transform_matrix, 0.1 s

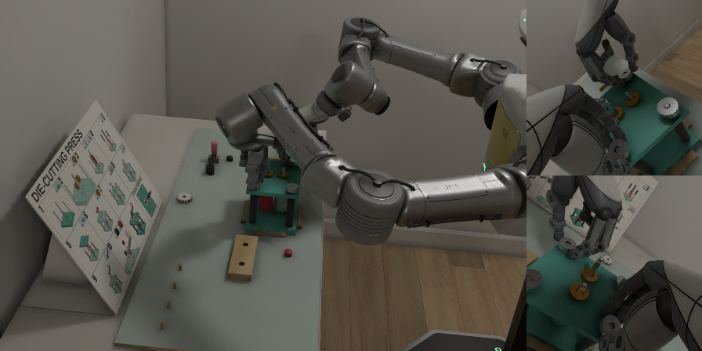R 581 -42 139, -1 1 -100, 100 -5 -1, 23, tips 15 31 134, 26 71 136, 7 70 135, -11 44 68. L 668 75 139, 0 0 -100, 15 99 0, 23, tips 15 -31 134, 26 -70 136, 6 -70 135, -11 -43 68. Base. Camera 562 1414 958, 6 -86 -51, -99 -10 5
right matrix: 0.048 0.999 -0.006 0.581 0.999 -0.048 0.010 -0.042 0.010 -0.007 -1.000 0.139; gripper: 0.023; thumb: 0.015 0.031 0.134; index: 0.026 0.071 0.136; middle: 0.007 0.070 0.135; ring: -0.011 0.044 0.068
left matrix: -0.989 0.151 0.000 0.668 0.151 0.989 0.002 0.075 0.000 0.002 -1.000 0.139; gripper: 0.023; thumb: 0.015 -0.031 0.134; index: 0.026 -0.070 0.136; middle: 0.006 -0.070 0.135; ring: -0.011 -0.043 0.068
base: 0.000 0.000 0.000

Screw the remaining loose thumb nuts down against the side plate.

right matrix: -0.374 0.927 -0.001 0.581 0.927 0.374 0.004 -0.042 0.005 0.001 -1.000 0.140; thumb: 0.015 0.032 0.134; index: 0.026 0.073 0.136; middle: 0.007 0.072 0.135
left matrix: -0.961 -0.278 -0.005 0.666 -0.278 0.960 0.011 0.076 0.001 0.012 -1.000 0.141; thumb: 0.016 -0.031 0.134; index: 0.026 -0.071 0.136; middle: 0.006 -0.072 0.135
